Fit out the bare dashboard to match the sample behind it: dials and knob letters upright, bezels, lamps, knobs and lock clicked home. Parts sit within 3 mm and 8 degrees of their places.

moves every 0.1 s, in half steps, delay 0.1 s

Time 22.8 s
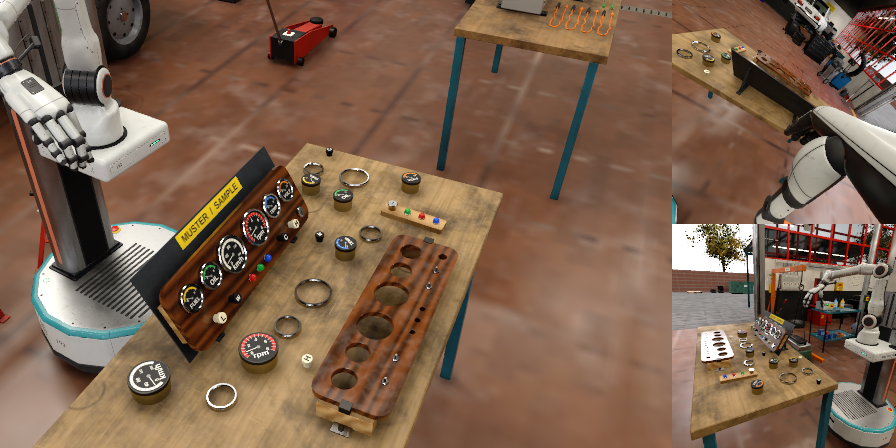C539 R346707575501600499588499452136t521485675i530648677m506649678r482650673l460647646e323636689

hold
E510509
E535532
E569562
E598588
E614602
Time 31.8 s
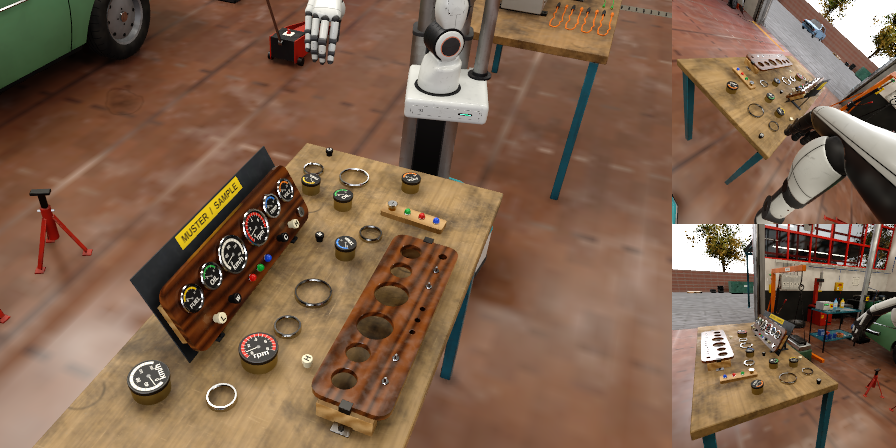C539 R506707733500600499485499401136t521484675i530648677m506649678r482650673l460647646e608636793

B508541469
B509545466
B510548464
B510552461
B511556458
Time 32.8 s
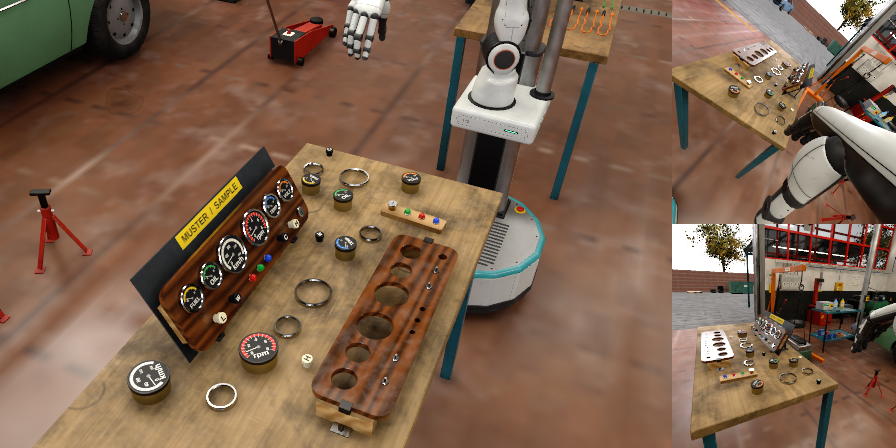C539 R541707740499600499456499410136t521484675i530648677m506649678r482650673l460647646e657636766

B514569448
B515570448
B515571447
B516572446
B516572446
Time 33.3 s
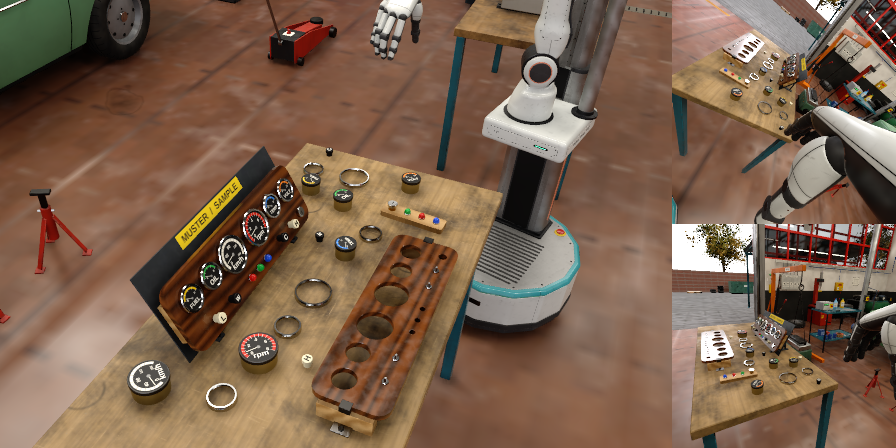C539 R565707739499600499438499421136t521484675i530648677m506649678r482650673l460647646e684636741

B515571447
B515570447
B515569448
B514567449
B514566450
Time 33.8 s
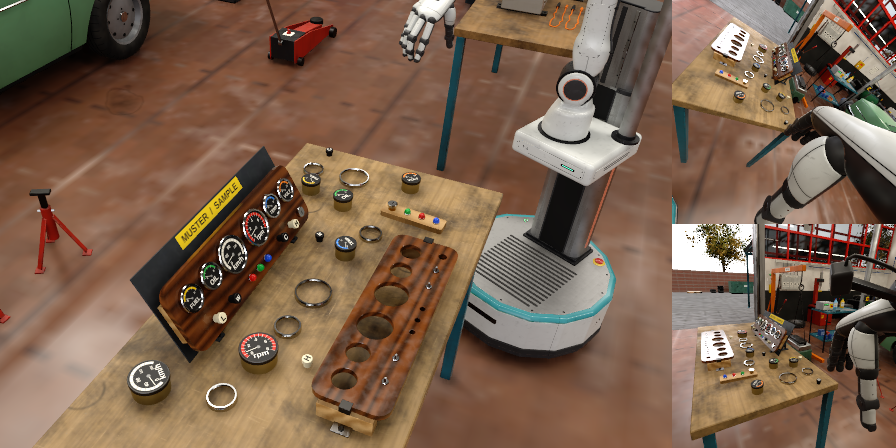C539 R588707733499600500424499435136t521484675i530648677m506649678r482650673l460647646e705636711

B513564452
B513562454
B512558456
B511555458
B510551462
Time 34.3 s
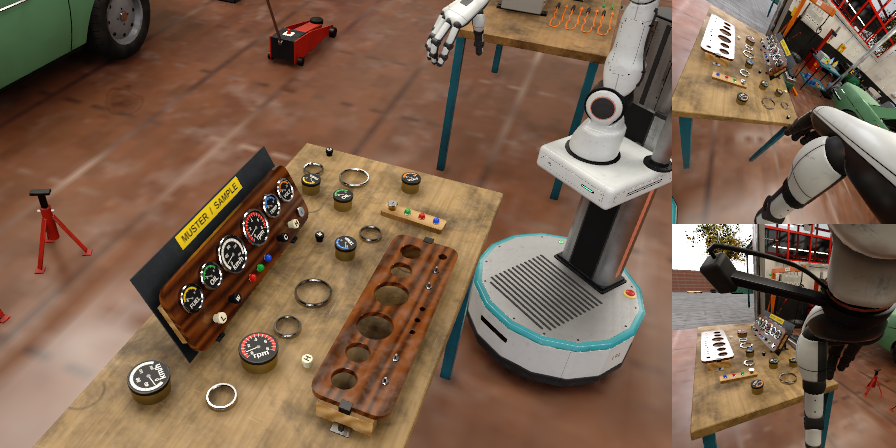C539 R607707724499600500413499450136t521484675i530648677m506649678r482650673l460647646e718636682

B509547465
B509543467
B508540470
B507536474
B505530478
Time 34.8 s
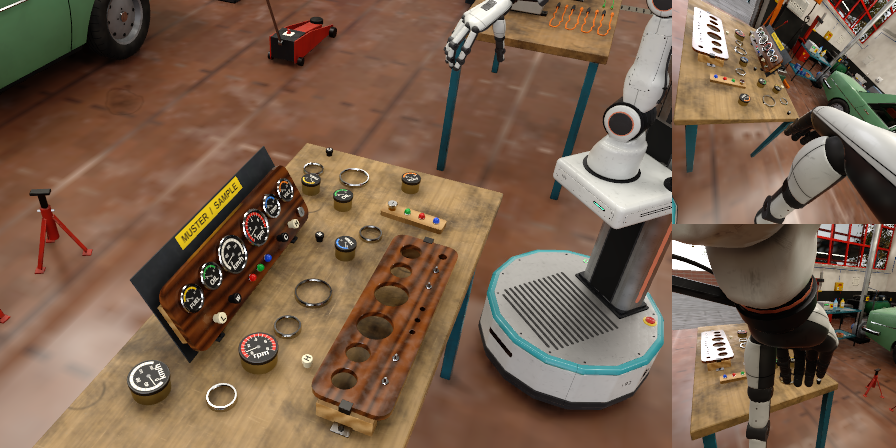C539 R619707715499600500408499462136t521484675i530648677m506649678r482650673l460647646e724636661

B504525481
B504520484
B503515488
B502510492
B501505496
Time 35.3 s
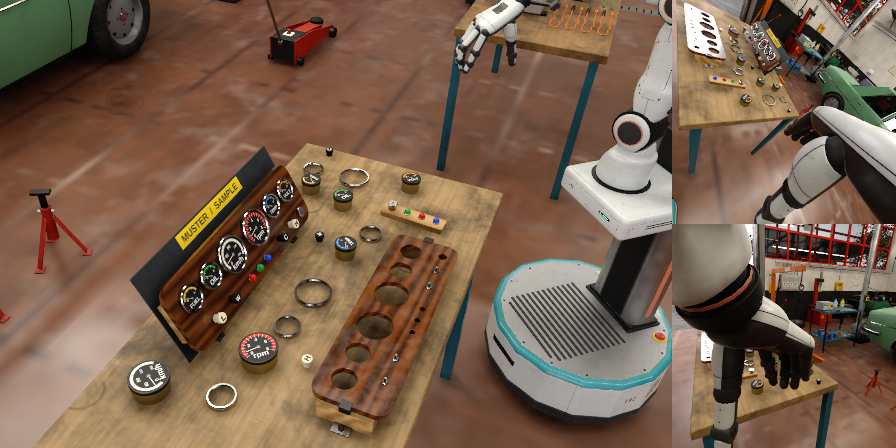C539 R625707711499600500405499467136t521484675i530648677m506649678r482650673l460647646e725636652

B500503499
B502506497
B504512493
B506519489
B508525485
